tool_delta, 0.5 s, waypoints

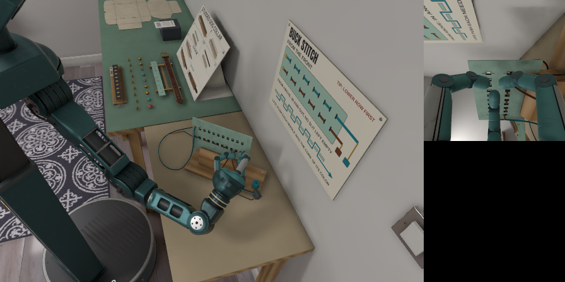R 118 716 593, 35 0 94, -47 86 18, 16, tips 0 -16 137, 14 8 136, -14 8 136. Base. Camera 889, 3 74 67, 100 -4 0

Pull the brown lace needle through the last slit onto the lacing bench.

R531539513499513499499i500500501m500500500 B500500500
